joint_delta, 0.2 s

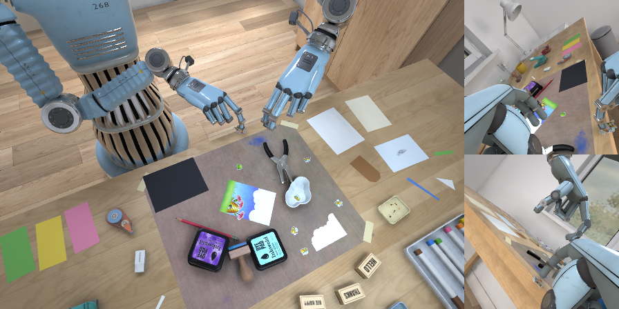R joints 46 3 -72 106 -28 -74 63, 439 254 5, 32 18 -93, 81 46 37, 54, tips 16 35 129, 16 143 129, 7 68 79, -9 63 70, -21 61 61. L joints 123 93 -140 83 -6 51 86, 542 352 119, -2 3 -100, -50 87 4, 91, tips 16 -34 129, 26 -143 128, 7 -141 127, -9 -63 72, -20 -61 63. Torso joints 260. Camera 880 26 641, -44 26 -86, 44 90 4

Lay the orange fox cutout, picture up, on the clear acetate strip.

R489511480484438540539501t500500498i500499498m500501503r500500502l501500502 L500500500500500500500494t500498498i500505500m500503500r500500500l501500500
